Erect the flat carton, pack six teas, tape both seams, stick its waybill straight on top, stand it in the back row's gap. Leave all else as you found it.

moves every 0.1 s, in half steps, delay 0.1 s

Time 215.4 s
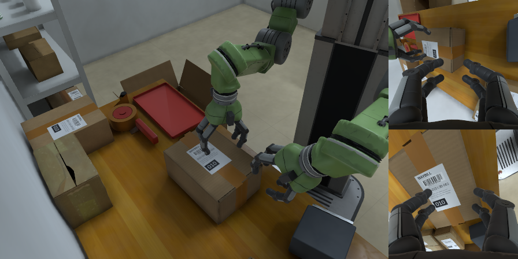C544 R509661398492599493596509526082t518451647i518548646m482549647r482451646e553624462 L533646354464582544551557436037t519527647i518474646m482473647r482527647e607611382

R529506527487546505500
R528506529487546502500
R529506530487546502500
R531506529486546503500
R531506529486544503500
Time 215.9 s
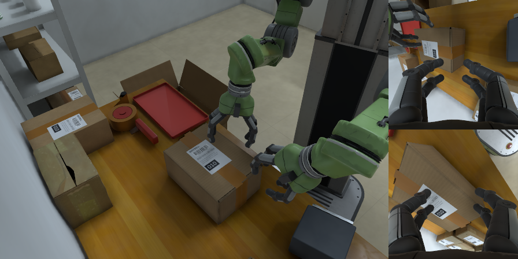C544 R516663405484598486598513483084t518450647i518550646m482551647r482450646e562627475 L533646354464582544552557436037t519527647i518474646m482473647r482527647e607611381

R528508529484544502500
R528508529483544501500
R531506529482544499500
R531506529482544499500e521504553
R528510529483542498500e516514550 Le501492501
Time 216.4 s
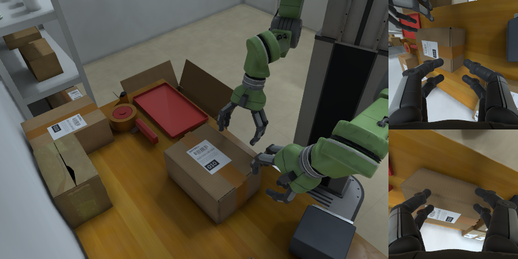C544 R524665412476595479582508443084t518450647i518550646m482551647r482450646e569628490 L533646354464582544552557436037t519527647i518474646m482473647r482527647e607611381

R523516525482538499500
R516536515482528505500
R507562507482518510500
R499586499482508516500
R491596495482502519500
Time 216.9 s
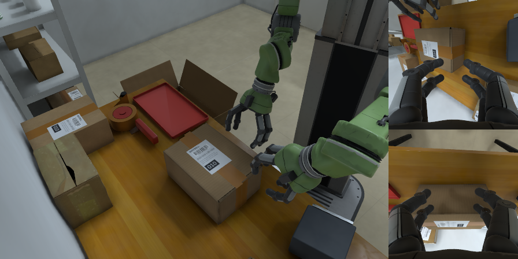C544 R527675416466590472564500423084t518450647i518550646m482551647r482450646e573630504 L533646354464582544552557436037t519527647i518474646m482473647r482527647e607610382

R484574488488498513500
R477540481
R469516468497500503500
R463506460497502506500
R460500455496502507500
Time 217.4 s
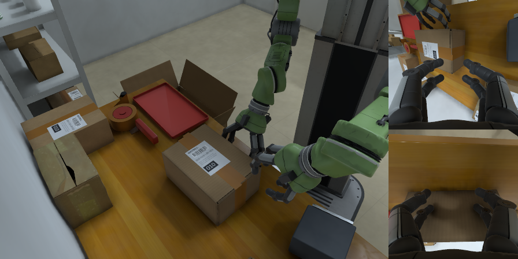C544 R521688410459584465564499423084t518450647i518550646m482551647r482449646e573635506 L533646354464582544552557436037t519527647i518474646m482473647r482527647e607610382

R459500453495500506500
R456500448493500507500
R456500442493502507500
R453500436495502509500
R451500432493502510500
